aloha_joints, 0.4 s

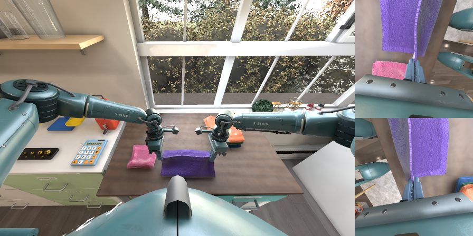R joints 81 42 -107 102 -86 71 -30, 384 -158 869, -23 10 -97, 97 -1 -24, 3. L joints 91 24 -120 95 -75 62 -28, 392 81 867, -24 -8 -97, -97 4 24, 3. Torso joints 445. Base. Head 0 43. Camera 112 0 1378, 73 0 -68, 0 -100 0
[1.591, 0.414, -2.094, 1.660, -1.308, 1.080, -0.491, 0.02, 1.421, 0.726, -1.862, 1.783, -1.503, 1.247, -0.530, 0.03, 0.445, 0.000, 0.000, 0.000, 0.001, 0.753]

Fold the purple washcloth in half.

[1.485, 0.320, -2.053, 1.364, -1.202, 1.187, -0.703, 0.01, 1.365, 0.620, -1.849, 1.524, -1.411, 1.307, -0.696, 0.03, 0.445, 0.000, 0.000, 0.000, 0.001, 0.753]
